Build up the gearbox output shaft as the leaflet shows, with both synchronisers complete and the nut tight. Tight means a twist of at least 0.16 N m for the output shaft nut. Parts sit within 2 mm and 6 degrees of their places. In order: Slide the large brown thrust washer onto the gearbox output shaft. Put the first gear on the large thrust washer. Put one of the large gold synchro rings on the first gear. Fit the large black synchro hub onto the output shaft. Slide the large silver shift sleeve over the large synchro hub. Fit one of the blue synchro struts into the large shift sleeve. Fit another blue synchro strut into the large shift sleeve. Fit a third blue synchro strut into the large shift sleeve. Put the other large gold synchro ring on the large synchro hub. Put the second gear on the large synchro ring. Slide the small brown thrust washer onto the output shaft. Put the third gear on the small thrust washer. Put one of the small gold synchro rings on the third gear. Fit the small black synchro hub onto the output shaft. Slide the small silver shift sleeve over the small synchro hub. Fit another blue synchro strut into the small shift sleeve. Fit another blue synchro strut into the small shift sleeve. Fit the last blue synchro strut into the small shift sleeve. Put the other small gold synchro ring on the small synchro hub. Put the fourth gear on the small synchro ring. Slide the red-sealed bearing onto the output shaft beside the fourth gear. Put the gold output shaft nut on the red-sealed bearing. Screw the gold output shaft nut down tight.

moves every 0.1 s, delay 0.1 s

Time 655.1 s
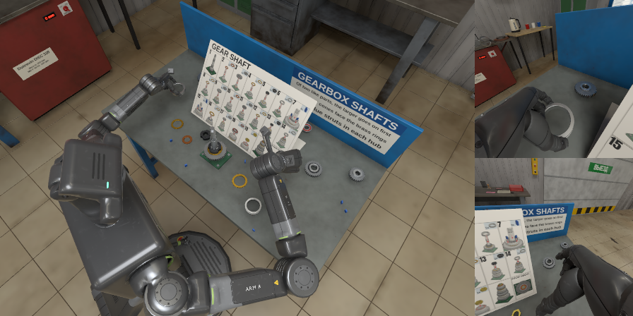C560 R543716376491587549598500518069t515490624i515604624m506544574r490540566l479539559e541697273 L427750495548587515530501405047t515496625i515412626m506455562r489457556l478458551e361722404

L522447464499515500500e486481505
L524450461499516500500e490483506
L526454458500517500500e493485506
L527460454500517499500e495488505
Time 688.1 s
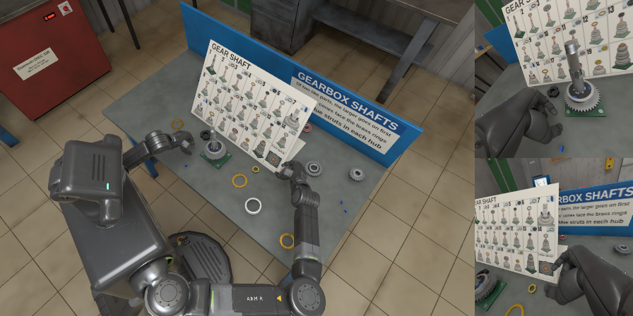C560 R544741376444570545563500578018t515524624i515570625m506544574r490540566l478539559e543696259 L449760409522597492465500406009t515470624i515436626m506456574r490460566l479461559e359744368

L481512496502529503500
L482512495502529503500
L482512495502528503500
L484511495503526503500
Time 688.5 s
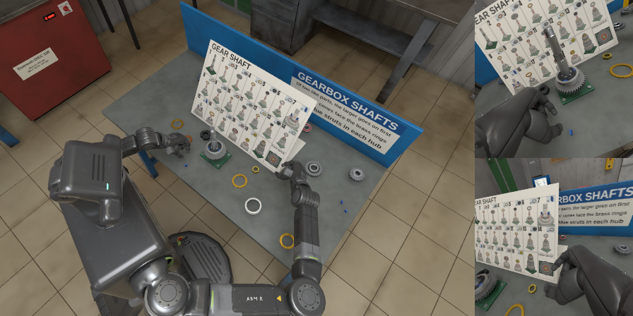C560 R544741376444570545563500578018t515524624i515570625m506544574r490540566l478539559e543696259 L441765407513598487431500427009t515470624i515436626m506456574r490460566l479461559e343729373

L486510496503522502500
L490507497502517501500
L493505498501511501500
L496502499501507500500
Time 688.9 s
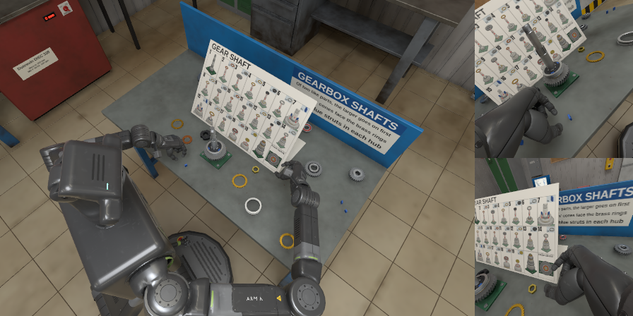C560 R544741376444570545563500578018t515524624i515570625m506544574r490540566l478539559e543696259 L436768406508599488415500447009t515470624i515436626m506456574r490460566l479461559e336718378

hold
hold
L500499499
hold
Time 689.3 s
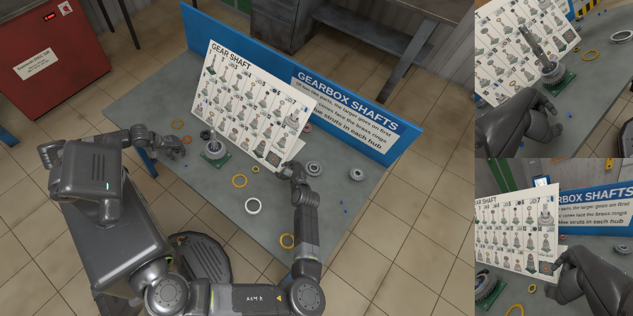C560 R544741376444570545563500578018t515524624i515570625m506544574r490540566l478539559e543696259 L435768406508599488414501449009t515470624i515436626m506456574r490460566l479461559e335717378

L501500499
L506504497500499501500
L510508495500498501500
L514513493500498500500
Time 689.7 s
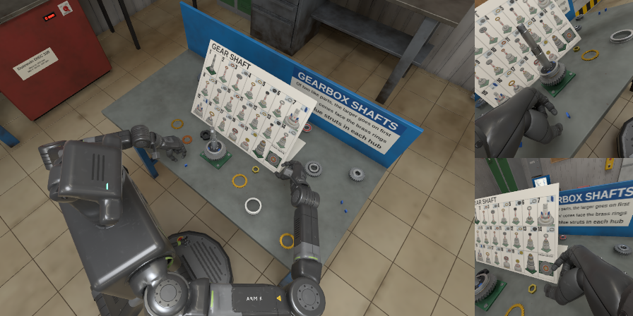C560 R544741376444570545563500578018t515524624i515570625m506544574r490540566l478539559e543696259 L437770405507599488414500448009t515470624i515436626m506456574r490460566l479461559e337720378

L515518493500497500500
L511518494
L506515497
L502510499
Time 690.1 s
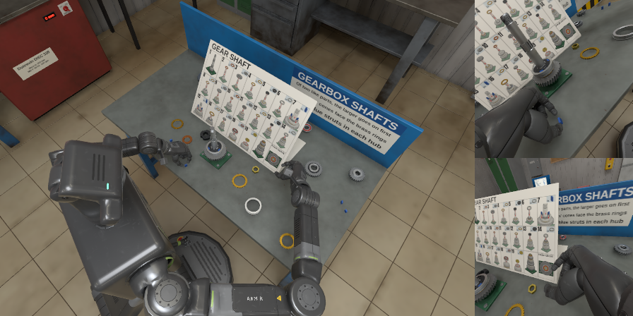C560 R544741376444570545563500578018t515524624i515570625m506544574r490540566l478539559e543696259 L441777403508599488416500446009t515470624i515436626m506456574r490460566l479461559e341726376

L500507500
L500503500
hold
hold
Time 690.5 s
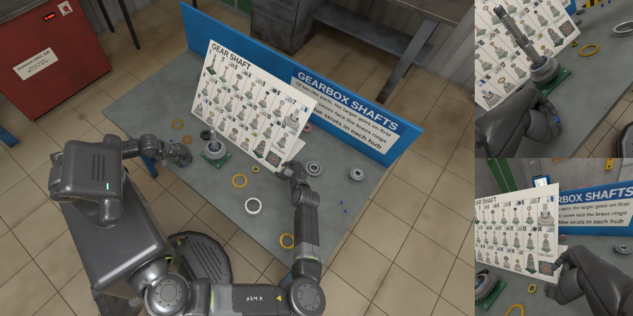C560 R544741376444570545563500578018t515524624i515570625m506544574r490540566l478539559e543696259 L442779403508599488416500446009t515470624i515436626m506456574r490460566l479461559e342727375

Lt500497500i500503500
Lt500495500i500505500
Li500506500
Lt500496500i500506500
Lt500496500i501506500
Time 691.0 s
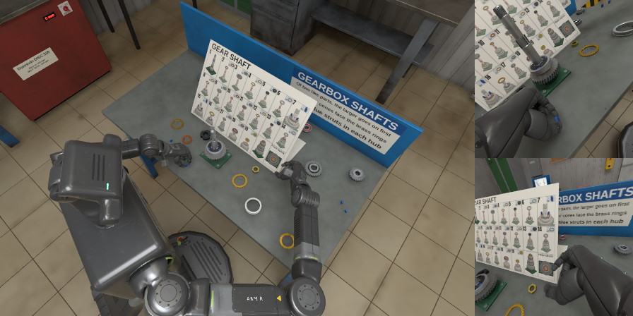C560 R544741376444570545563500578018t515524624i515570625m506544574r490540566l478539559e543696259 L442779403508599488416500446002t515466625i516441626m506456574r490460566l479461559e342727375

Lt501497499i501504498
Lt501494498i501506497m500500497r500500497l500500498
Ll501500497
Lt501491498i501507499m500500497r500500497
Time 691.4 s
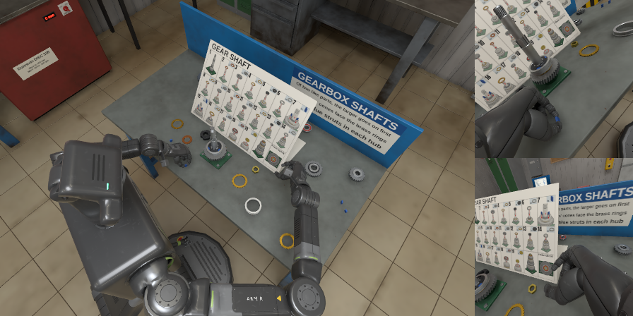C560 R544741376444570545563500578018t515524624i515570625m506544574r490540566l478539559e543696259 L442779403508599488416500446001t515466624i516443625m506456572r490460564l479461558e342727375

Lt500492498m500500497r500500497l501499497
hold
Li501509497m500500497r500499498
Lm500500497l500499499
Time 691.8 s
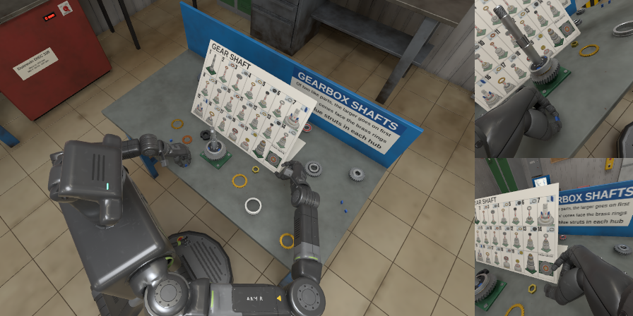C560 R544741376444570545563500578018t515524624i515570625m506544574r490540566l478539559e543696259 L442779403508599488416500446001t515465624i516442626m506456569r491460561l479460555e342727375

hold
L501500499t501493498r499499499l500499499
hold
hold
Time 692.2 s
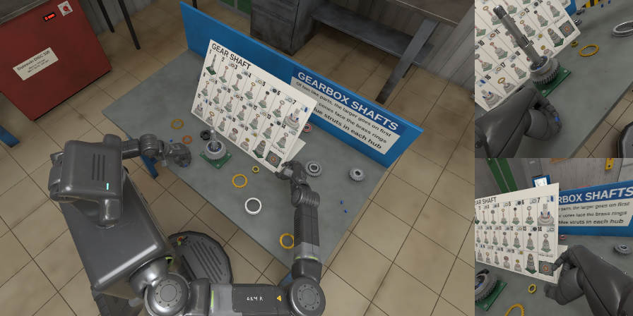C560 R544741376444570545563500578018t515524624i515570625m506544574r490540566l478539559e543696259 L442779403508599488416500446001t515466625i516443626m506456566r490459560l479459554e342727375

hold
L501498500
L501495500
L501489501
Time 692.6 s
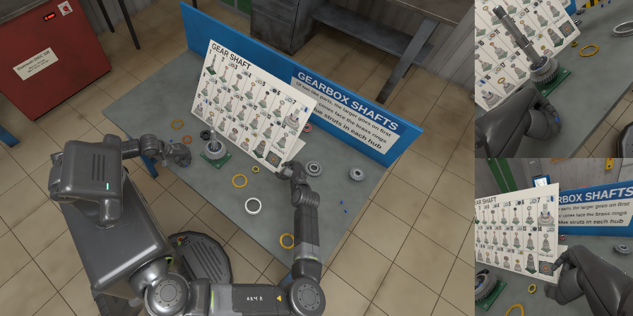C560 R544741376444570545563500578018t515524624i515570625m506544574r490540566l478539559e543696259 L442779403508599488416500446001t515466625i516443626m506456566r490459560l479459554e342727375

L502484503500501500500
L508479510500506500500
L516476520500511500500
L524475531500517500500
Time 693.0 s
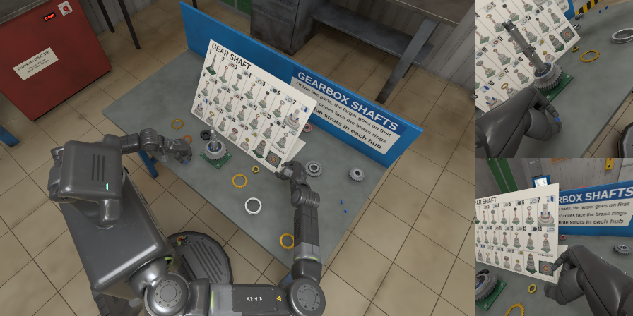C560 R544741376444570545563500578018t515524624i515570625m506544574r490540566l478539559e543696259 L445771407507599488412500453001t515466625i516443626m506456566r490459560l479459554e344723385

L531474539500521500500
L533473544500523500500
L533472544500522500500e541487542
L534473535500521500500e546504528
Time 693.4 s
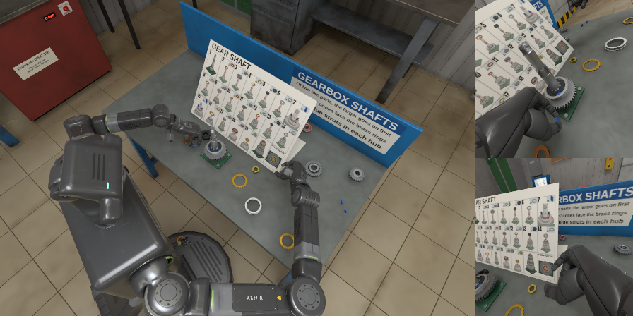C560 R544741377444570545563500578018t515524624i515570625m506544574r490540566l478539559e543696259 L457761424502599486402499481001t515466625i516443626m506456566r490459559l479459554e357713408

L536476522500521499500t502492498i501507498e550513520
L537480507500520499500
L538483495500518499500
L531492487501514499500
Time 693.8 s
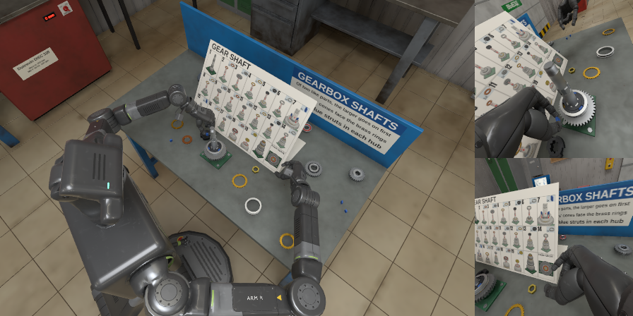C560 R544741377444570545563500578018t515524624i515570625m506544574r490540566l478539559e543696259 L471753430499599485400500508001t516466625i516443626m506456566r490459559l479459554e376718415

L521502486501509499500
L510510488
L503512491500501500500
L499509494
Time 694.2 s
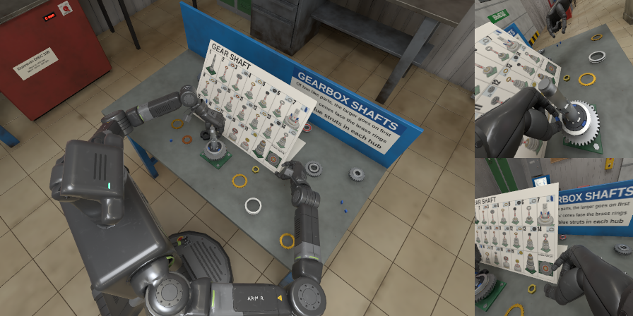C560 R544741376444570545563500578018t515524624i515570625m506544574r490540566l478539559e543696259 L477756425498599486401500516001t516465625i516443626m506456566r490459559l479459554e382721414

hold
hold
hold
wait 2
L499498499
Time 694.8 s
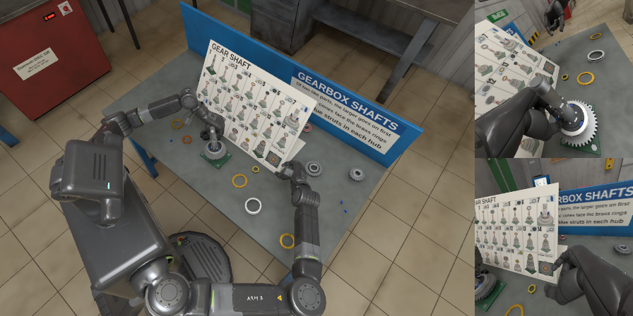C560 R544741377444570545563500578018t515524624i515570625m506544574r490540566l478539559e543696259 L477757425498599486401500516001t516465625i516443626m506456566r490459559l479459554e382721414

L499497499
hold
hold
L500499499t500493498
hold
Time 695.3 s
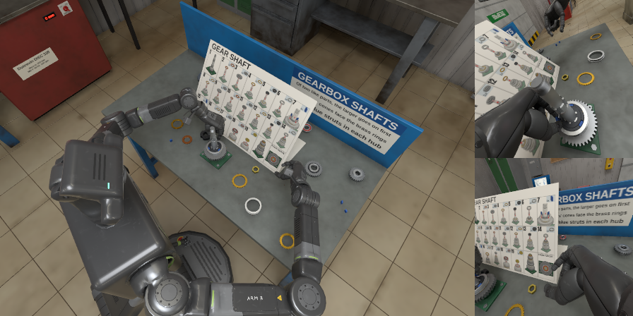C560 R544741377444570545563500578018t515524624i515570625m506544574r490540566l478539559e543696259 L477757425498599486401500516001t516466625i516443626m506456566r490459559l479459554e382721414

L500500499
L501502498
L501504498
L501504498
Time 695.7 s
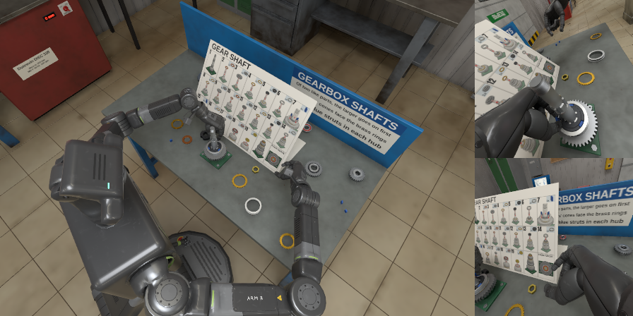C560 R544741377444570545563500578018t515524624i515570625m506544574r490540566l478539559e543696259 L477758425498599486401500516001t515465624i516443626m506456566r490459559l479459554e382722414

L500503499
L499503499500499500500
L499502498
hold
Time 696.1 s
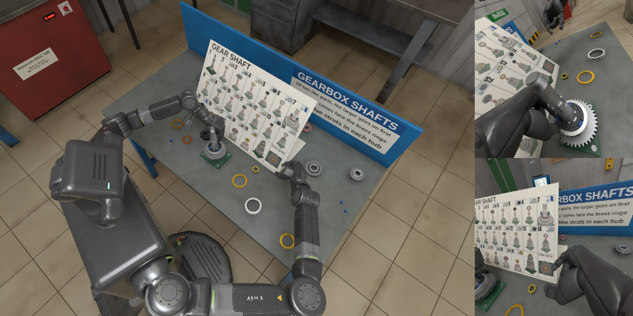C560 R544741377444570545563500578018t515524624i515570625m506544574r490540566l478539559e543696259 L477760425498599486401500515001t515465624i516443626m506456566r490459559l479459554e382722413

hold
hold
Lt500496499i500504499
Lt500499500i500501500
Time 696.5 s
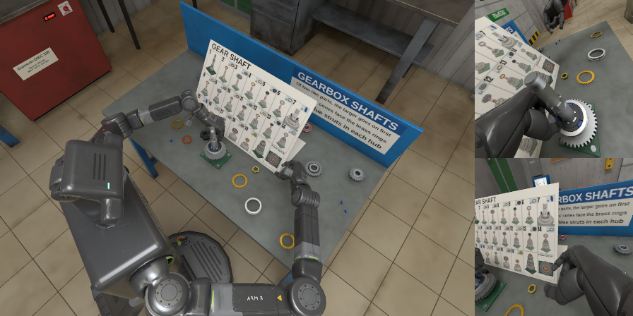C560 R544741377444570545563500578018t515524624i515570625m506544574r490540566l478539559e543696259 L477760424498599486401500515001t515466624i516443626m506456566r490459559l479459554e382722413

Lt500501500i500499500
Lt500502500i500499500
Lt500502500i500498500
Lt500503500i499497500
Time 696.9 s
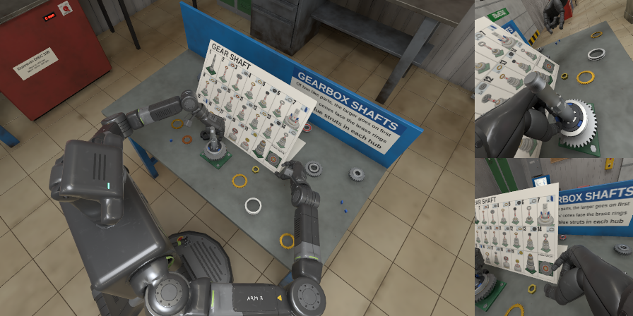C560 R544741377444570545563500578018t515524624i515570625m506544574r490540566l478539559e543696259 L477760424498599486401500516004t515468625i516441626m506456566r490459559l479459554e382722413

Lt500503500i499495499m500500502r500500502l500500502
Lt500501500m500499503r500500503
Li500498500m500499504r500499503
Li500499500m500500502r500500502l500500502
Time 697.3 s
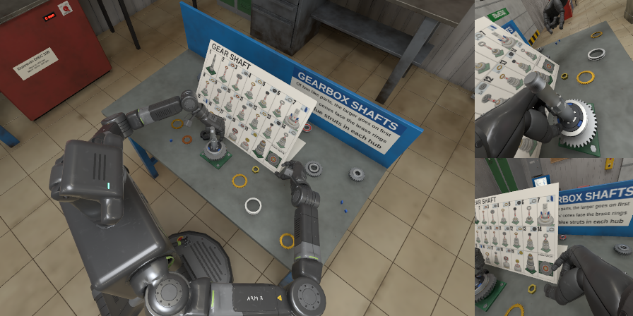C560 R544741377444570545563500578018t515524624i515570625m506544574r490540566l478539559e543696259 L477760424498599486401500516009t515470625i515437626m506455569r490458562l478459556e382722413

Lm500500502r500500502
Lm500500502r500500502
Lm500500502r500500502l500501501
Li500501500m500500502
Lr500501501
L500498499m500501501l501500501
L500492500m500501501r500501501
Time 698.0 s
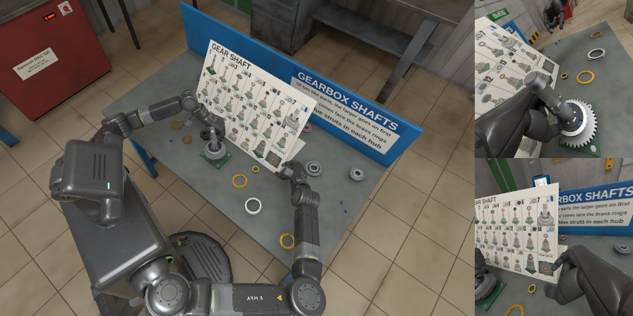C560 R544741377444570545563500578018t515524624i515570625m506544574r490540566l478539559e543696259 L477760424498599486401500516008t515470625i515437626m506456573r490459565l478460558e382722413

L500485502l501501501
L502478508m500500501
L506476514t500501500i499498500
L513481512499497500500t500506500i499493500
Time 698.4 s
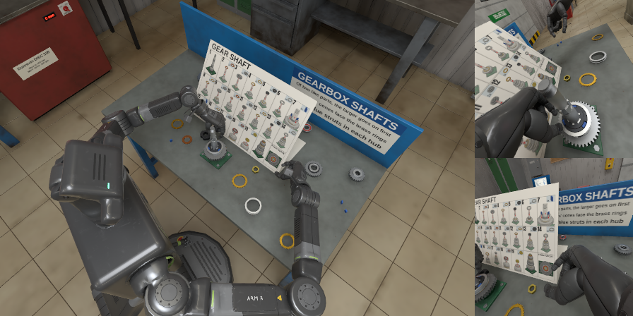C560 R544741376444570545563500578018t515524624i515570625m506544574r490540566l478539559e543696259 L478753428498599486401500515008t515470625i515437626m506456574r490460566l479461559e384720416

L522488505497493501500t501512500i500488500
L533495494495489501500t500516500i500484500
L541498486494486500500t500517500i500483500
L542499474493483500500
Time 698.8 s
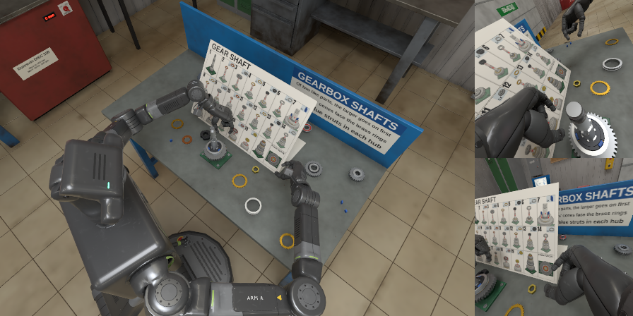C560 R544741377444570545563500578018t515524624i515570625m506544574r490540566l478539559e543696259 L490750427499598479400500502033t515486625i515420626m506456574r490460566l479461559e395722416

L538499463492482500500
L531499453491481499500
L525501447491480498500
L517507446491479497500
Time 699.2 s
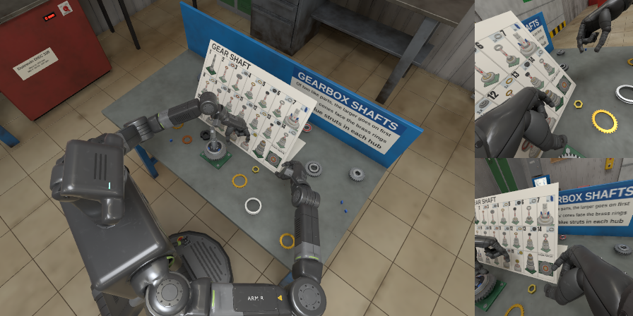C560 R544741376444570545563500578018t515524624i515570625m506544574r490540566l478539559e543696259 L504750410507595469403499476042t515492625i515414626m506456574r490460566l479461559e403729410

L509515448491478496500
L496526456490478496500
L485533465491479496500
L479534477492482496500
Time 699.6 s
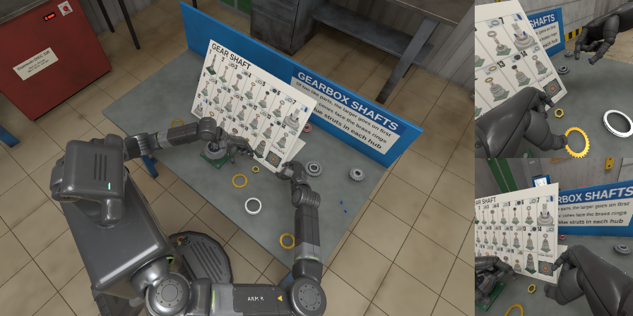C560 R544741376444569545563500578018t515524624i515570625m506544574r490540566l478539559e543696259 L505760392523589461414499449042t515492625i515414626m506456574r490460566l479461559e398741398

L479530485495486496500
L483523492497491497500
L488517494498494499500
L494508498
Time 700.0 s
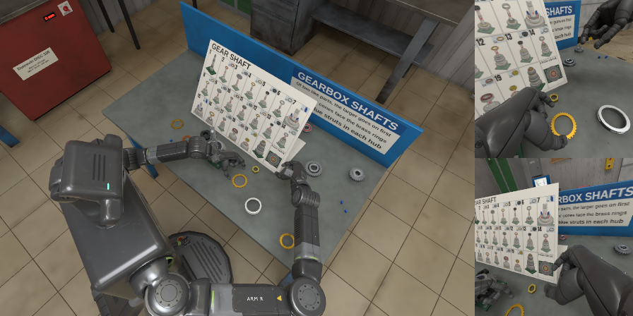C560 R544741376444570545563500578018t515524624i515570625m506544574r490540566l478539559e543696259 L499770387532586460423500436042t515492625i515414626m506456574r490460566l479461559e387746388

L497503499499499500500
L499499500
hold
hold
hold
